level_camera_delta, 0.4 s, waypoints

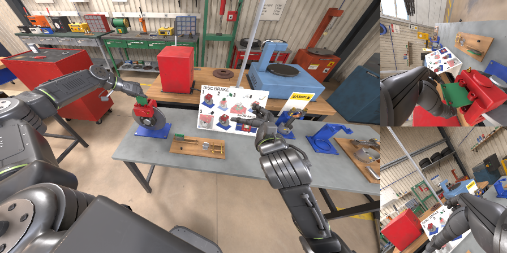R 178 265 317, -51 23 83, 84 -9 54, 81, tips 13 -10 103, 18 89 104, 3 90 105, -11 90 102, -24 88 86. L -265 377 584, 8 79 61, -99 0 14, 37, tips 12 -5 105, 12 -71 105, 5 -38 52, -9 -36 47, -19 -36 43. Base. Camera 1458, 0 72 69, 100 0 0

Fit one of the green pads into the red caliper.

R500500500500500500500 L499508498500498499485t501490500i501510500m500500500r500501500l500500500 B500500500
